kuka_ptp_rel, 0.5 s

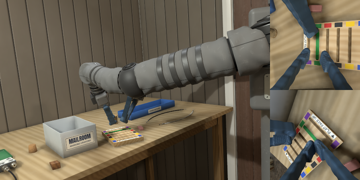R joints 75 41 -83 88 -109 63 -159, 647 -116 65, 27 48 -83, 16 -88 -45, 0. L joints 76 6 -70 48 -119 92 -135, 676 -53 86, 0 -46 -89, -58 72 -38, 24. Camera 87 908 383, 43 -89 -15, -90 -42 -9

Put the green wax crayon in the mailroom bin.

R: PTP_REL {A1 -0.18, A2 -0.14, A3 -0.06, A4 -0.18, A5 -0.03, A6 -0.22, A7 0.01}
L: PTP_REL {A1 -0.11, A2 -0.39, A3 -0.11, A4 -0.76, A5 0.16, A6 -0.34, A7 -0.30}
